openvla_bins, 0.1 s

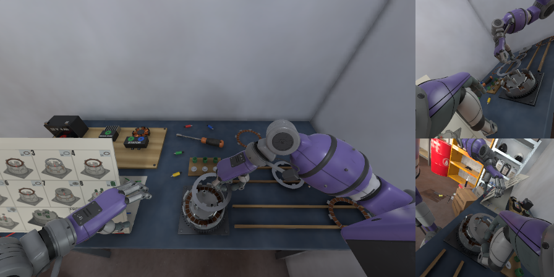R 61 154 462, -2 76 65, -100 1 -5, 4, tips 17 33 105, 18 59 108, 6 44 64, -10 43 57. L -188 187 403, 23 39 89, -54 81 -22, 70, tips 15 -4 125, 21 -89 125, 4 -89 125, -12 -90 122. Base. Camera 539, 0 -68 -74

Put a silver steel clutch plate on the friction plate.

123 131 125 127 130 131 4 128 128 128 128 128 128 128 128 128 128 128 129 128 128 128 128 128 128 186 128 128 128 128 128 128 128 128 128 128 128 128 128 128 128
